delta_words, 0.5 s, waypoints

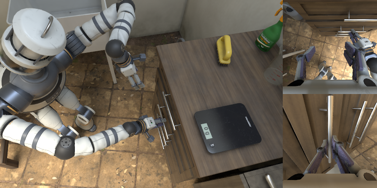R 133 967 353, 74 56 38, -56 82 -12, 11. L -1 753 488, 35 93 7, 21 0 -98, 86. Camera 1008, 2 88 47, 100 -2 0

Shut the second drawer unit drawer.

R right 12 down 1 away 3 tipaway 0 open 28 L right 0 tipaway 0
